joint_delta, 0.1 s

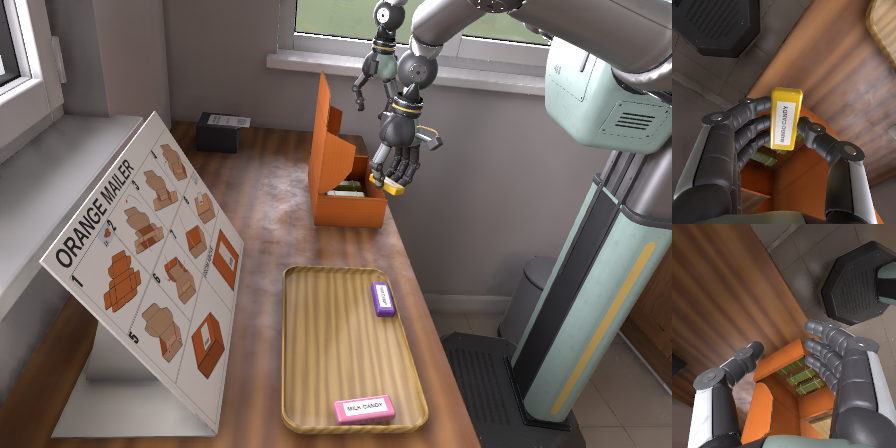R joints 112 45 -113 110 -78 11 -6, 502 -243 976, 1 -1 -100, -94 34 -1, 47, tips 0 -33 145, 23 32 147, 0 32 147, -23 32 146. L joints 108 20 -114 115 -69 4 47, 457 78 923, 6 3 -100, 71 70 7, 27, tips 0 23 145, 23 -21 147, 0 -22 146, -23 -22 147. Torso joints 734. Base. Camera 549 971 1336, 0 -85 -52, -99 -8 12

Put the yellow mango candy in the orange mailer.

R500500500500500501500501t500500500i500500500m500500500r500501500 L498410497397519529354485t500486496i500509498m500506498r500508498 B500500500
